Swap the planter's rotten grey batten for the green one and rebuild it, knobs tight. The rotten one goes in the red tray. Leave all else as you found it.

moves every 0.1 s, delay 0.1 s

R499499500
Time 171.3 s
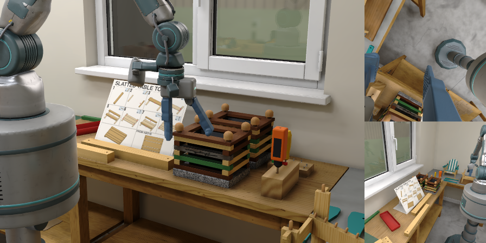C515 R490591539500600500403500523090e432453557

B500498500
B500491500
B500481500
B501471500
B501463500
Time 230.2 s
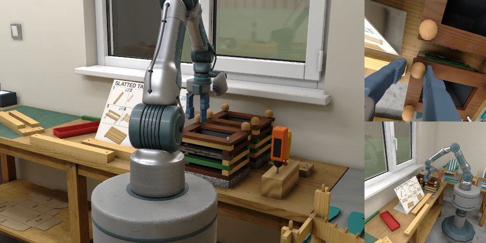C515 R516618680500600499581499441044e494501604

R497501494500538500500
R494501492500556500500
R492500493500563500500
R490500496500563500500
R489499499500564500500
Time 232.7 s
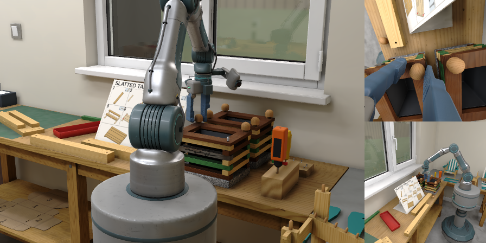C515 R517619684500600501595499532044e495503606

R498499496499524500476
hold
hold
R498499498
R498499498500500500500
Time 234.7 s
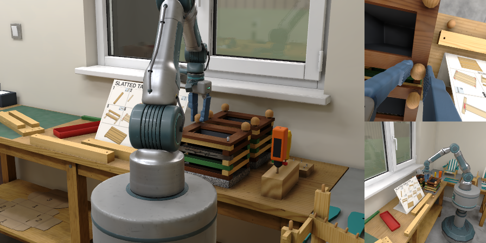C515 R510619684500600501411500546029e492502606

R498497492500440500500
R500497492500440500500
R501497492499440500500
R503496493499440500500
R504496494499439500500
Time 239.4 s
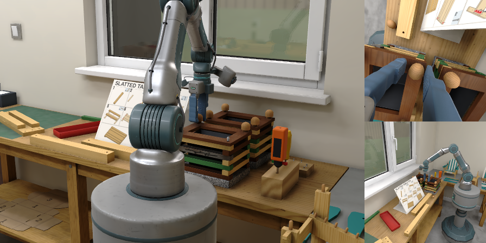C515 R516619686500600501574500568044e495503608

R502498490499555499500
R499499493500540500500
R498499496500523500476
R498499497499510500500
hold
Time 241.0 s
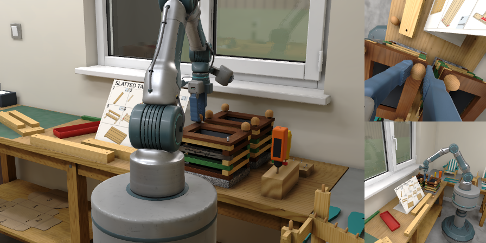C515 R514618686501600500519500598030e493503608

R491498498500439501500
R492498496500439501500
R493497495500439501500
R494497493499439501500
R495497493499440501500
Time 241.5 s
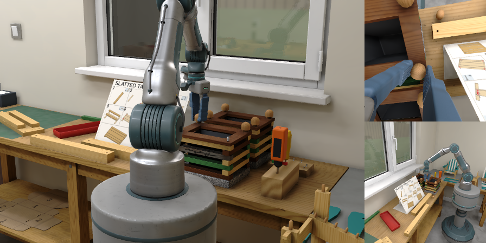C515 R510618685501600501430500572030e492502606

R496497492499440501500
R498497492500440501500
R500497492500439501500
R501497492500439500500
R503497493499440500500
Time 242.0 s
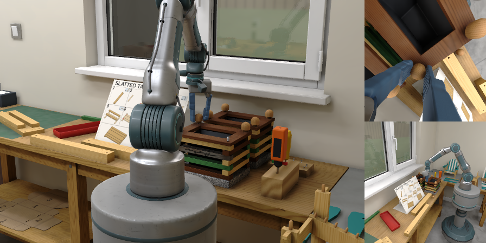C515 R510618681500600501404500473029e492501604

R504497494499440500500
R505497495500440500500
R506497496500439500500
R506497498500439500500
R506496499500440500500
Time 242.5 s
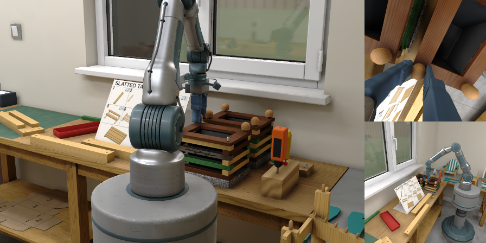C515 R512618679499600500477500403029e493500603

R506496501500440500500
R506496502500440500500
R505496504500439499500
R503496503501452499500
R500496502501475500500
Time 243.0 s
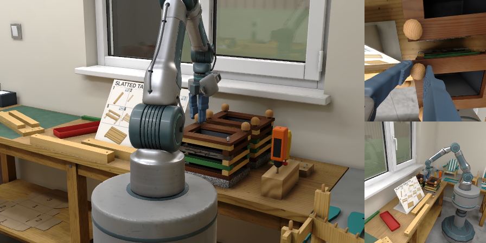C515 R516618680500600499573499432029e494501604

R499496500
hold
R498496499500500500500
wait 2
R498496499500500500514
hold
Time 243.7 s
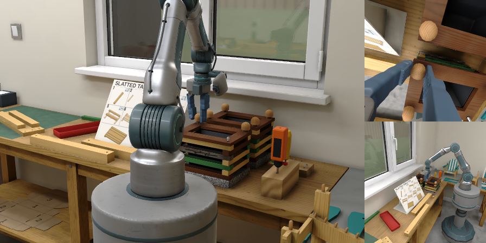C515 R516618680500600499581499441033e494501604

hold
hold
R498500498500513500500
R497501494500535500500
R495502492500553500500
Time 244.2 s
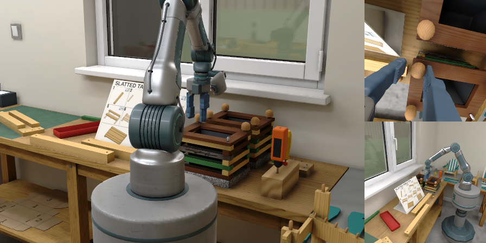C515 R515618679500600499560499420044e494501603

R493500493500559500500
R491499496500559500500
R490499498500559500500
R490499500500559500500
R490499502500559500500
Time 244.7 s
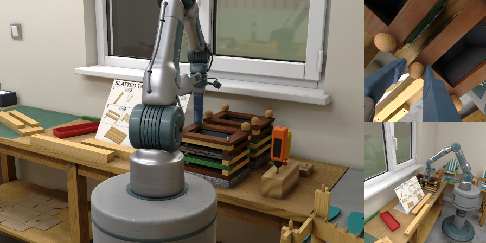C515 R511618678500600500461500408044e492500602

R491499504500559500500
R492499506500559500500
R494499507500559500500
R496498508500559500500
R498499509501559500500
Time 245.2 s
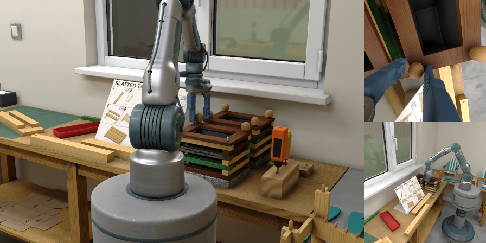C515 R508618681500600499403499478044e491501604

R500499510501559499500
R502499509500559499500
R504499508500559500500
R506498507501559500500
R507499505501559499500
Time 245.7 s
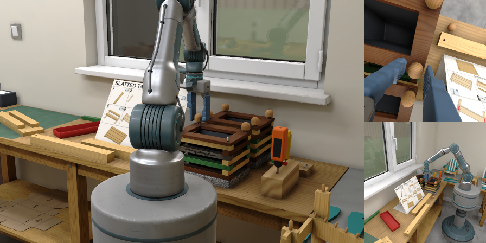C515 R510618686499600500432500573044e492503608

R508499503500558499500
R509499502500558499500
R510498500500559499500
R509498497500559499500
R507499494500552499500
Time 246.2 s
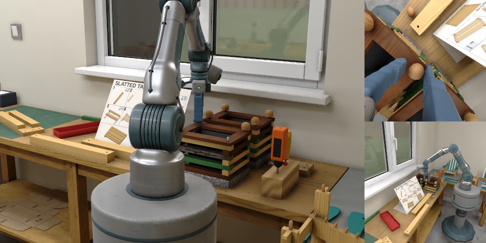C515 R515618687500600500538500593044e494504608

R504499494501538499500
R501499495500523499475
R500498497500510500500
R499499497
hold
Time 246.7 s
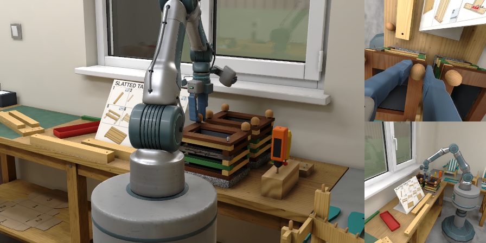C515 R515618686500600501563499578030e494503607

hold
hold
R498499499499486500500
R495498500499463500500
R493498500500445500500
R492498499500438501500
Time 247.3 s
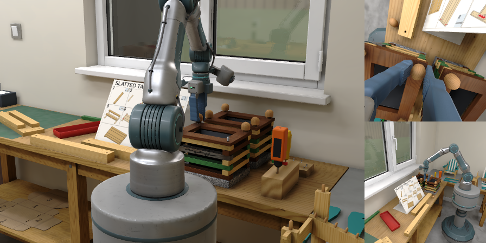C515 R514618686501600500525499597030e493503607

R492497498500438501500
R492497496500438501500
R493497495500438501500
R494497494500438501500
R495497493500439501500
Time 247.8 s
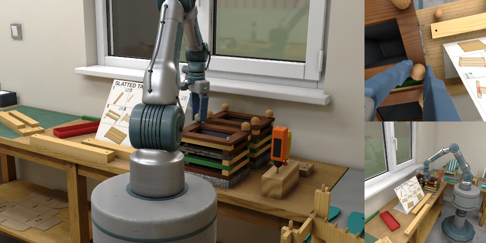C515 R510618685500600501426500567030e492502606

R497497492500439501500
R498497492500439501500
R499497492500439501500
R501497492499439500500
R502497493499439500500
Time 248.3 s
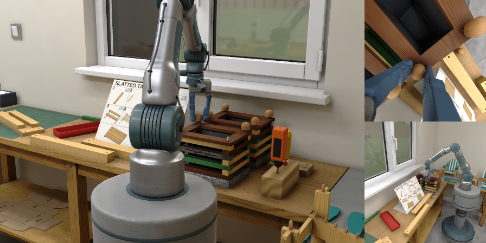C515 R510618681500600501403500477030e492501604

R504496494500439500500
R505496495500438500500
R506496496500438500500
R506496497500439500500
R506496499500439500500
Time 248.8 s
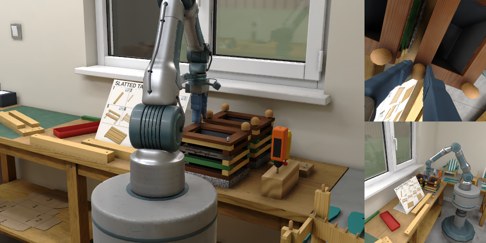C515 R512618679499600500475500403029e493500602

R506496501500439500500
R506496502500439499500
R505498504500439499500
R503499503500451499500
R501499502500474500500
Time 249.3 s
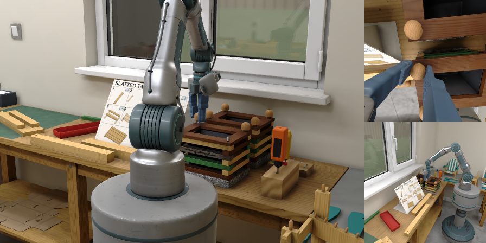C515 R516617680500600499573499431029e494501604

hold
hold
hold
R499486499
R498472499500502500500
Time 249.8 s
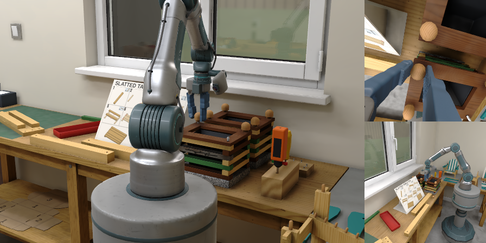C515 R516617680500600499581499441029e494501603

R494462498501508500500
R488463498500516500500
R479475497500529500500
R471490497499540500500
R466498496500546500500
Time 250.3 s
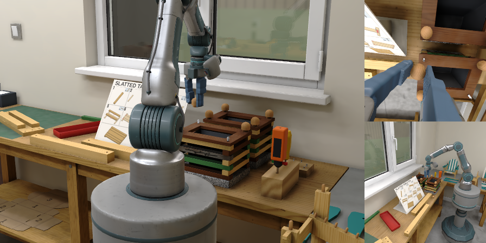C515 R508602680501600500553499415029e489496596

R465499496500547501500
R465502496500548501500
R466508496500548501500
R466520496500548500500
R466530496500548500500
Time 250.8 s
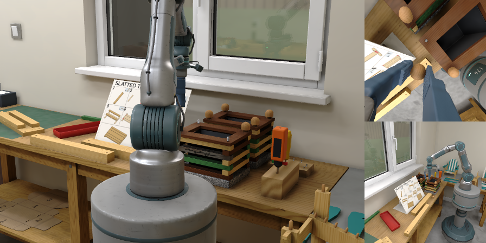C515 R493605679500600499481499402029e483496596

R466536496500548500500
R467537496501548501500
R467536496501547501500
R466537495501547501500
R466537496501548500500
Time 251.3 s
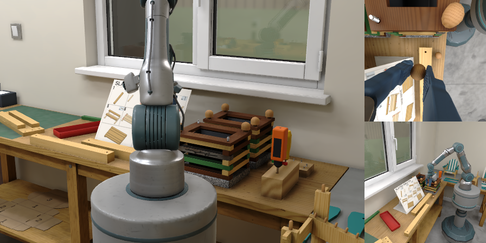C515 R475623677500600499414499449029e477500605

R467538496501548500500
R467539496501548500500
R467540496501547500500
R470543496501542500500
R476543496501535500500
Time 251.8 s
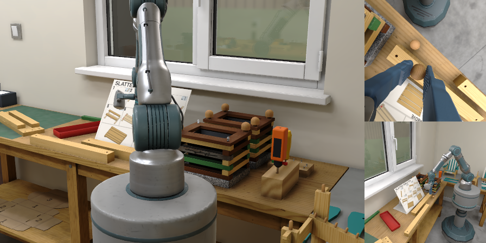C515 R457647676500600500407500536029e468509616

R486537497501522500500
R494527498501510501500
R499519499501503501500
R501513499
R501506500
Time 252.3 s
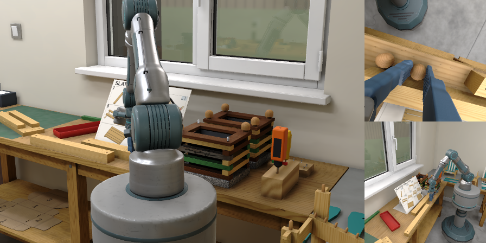C515 R453661676500600500416499555029e464517624

R501501499
hold
hold
R501500499500500500510
hold
hold
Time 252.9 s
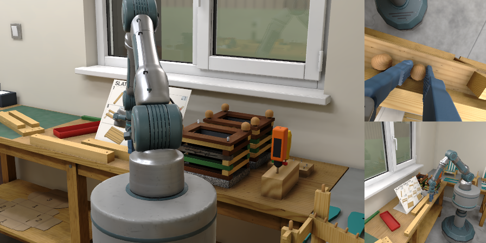C515 R453662676500600500416500555039e464517625

hold
R500496499
R499492500
R498483500
R499472500
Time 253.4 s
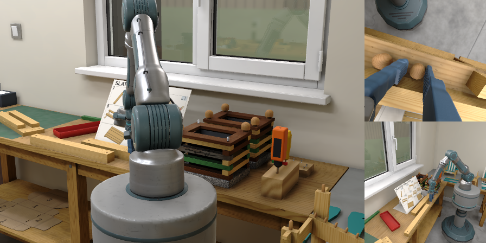C515 R452658676500600500416500555039e464516623

R503461499500502500500
R509453497500506500500
R517449496500512500500
R524447495500517500500
R529447495500520500503
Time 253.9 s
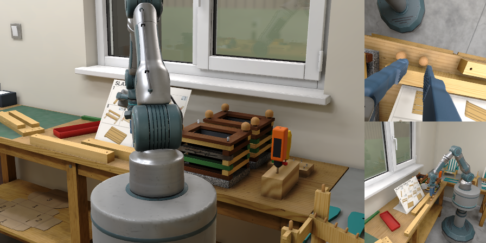C515 R458636675500600501426499567039e470503609

R530447494499521500500
R530447494499522500500
R530448494500522500500
R535452493500525499500
R542460491500531499500
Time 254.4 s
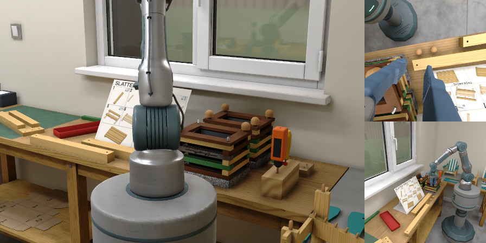C515 R473610672499600501457499590042e478494592

R550473490499536499500
R556487489499540500503
R559496489499543499500
R559499488500544499500
R559500488500543499500
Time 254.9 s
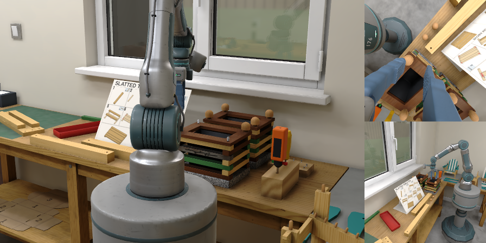C515 R501603666499600501527500596045e486491585

R559500488499543499500
R560500489499544498500
R560500489499544498500
R560500488500543498503
R559500488500543499500
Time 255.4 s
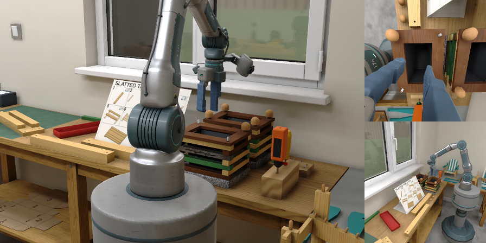C515 R534603659500600501590500544048e495492585

R558502488499543499500
R558505489499543499500
R550510491499537499500
R536516493500526499500
R519517496500514498500
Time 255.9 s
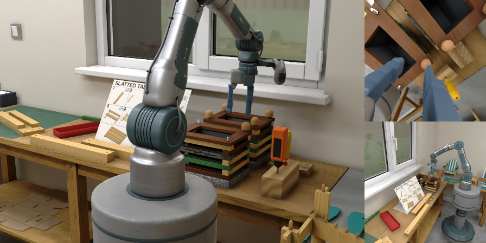C515 R557607655499600500599501486048e507496588

R507509498500506498500
hold
hold
hold
R498512500500499500497
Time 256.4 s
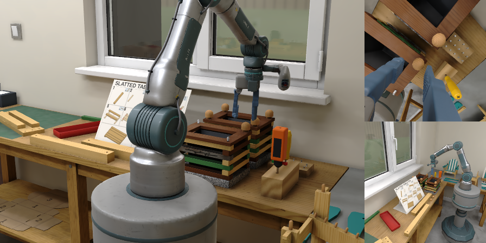C515 R559609654500600500598500481048e508497589

R498524500
R496527500
R495519500
R495508500
R497502499
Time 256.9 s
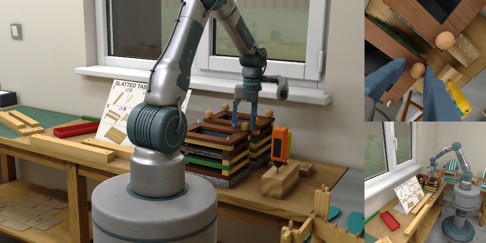C515 R558619655500600500598500482045e511500593

hold
hold
R497500499499500500473
hold
hold
hold
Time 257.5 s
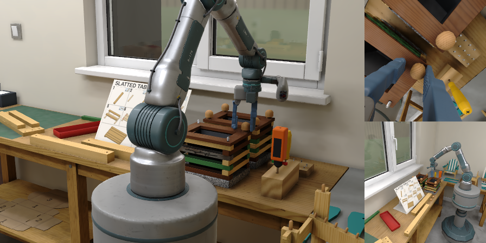C515 R558619655501600499598499482036e511500594

hold
hold
R498499500500498501500
R498498501500486501500
R498498503500471501500
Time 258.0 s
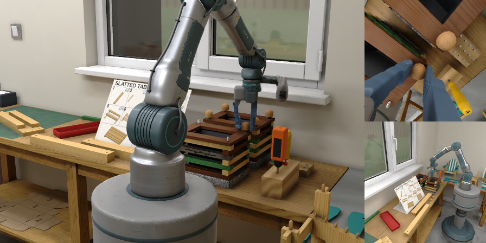C515 R558619655501600499599499488029e511500594

R497498505501455501500
R496497506501444501500
R494497506501439501500
R493497505500438501500
R492497504500438501500
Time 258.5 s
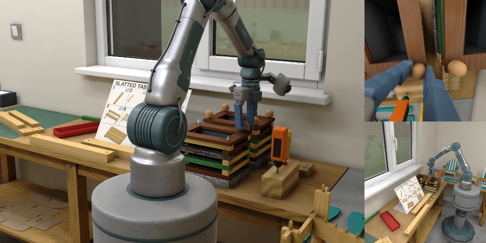C515 R557619659501600500561500579029e510501595

R491497502500438501500
R490497501500438501500
R490497499500438501500
R491497497500438501500
R491497496500438501500
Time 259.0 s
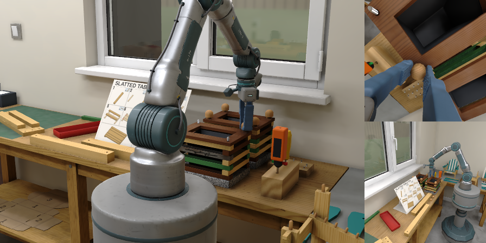C515 R553619659501600500468500595029e509500595

R492497494500438501500
R493496493500438501500
R495496492499438501500
R496496492499439501500
R498496491499439501500
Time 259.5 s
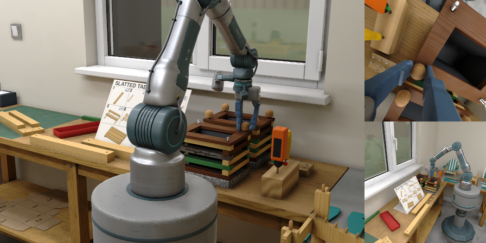C515 R551619656500600501400500505029e507498593

R500496492500439501500
R502496492500438501500
R503496493499438500500
R504496494499438500500
R505496495499439500500
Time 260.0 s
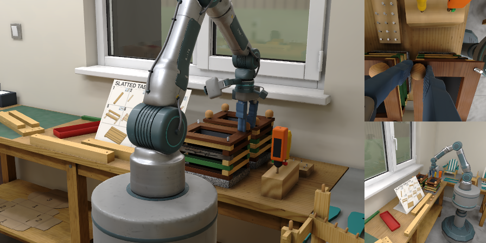C515 R552619653499600500441500420029e508498591

R506496497500439500500
R506496499500438500500
R506496501500438499500
R505495502500442499500
R503495502501463499500
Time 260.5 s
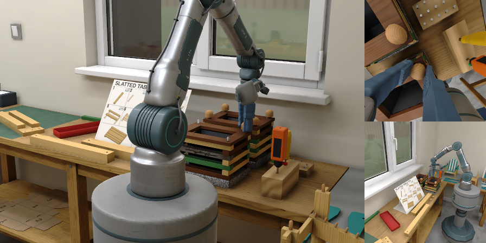C515 R556619652499600499542499409029e509499592

R500495501501485499500
hold
R498496500500500500500
hold
hold
R498496500500500500514
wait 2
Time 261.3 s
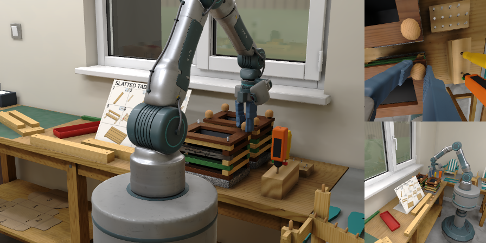C515 R556619652500600499554499416030e509499592

hold
hold
hold
R498498500500505500500
R495499497500525500500
R492500494500548500500
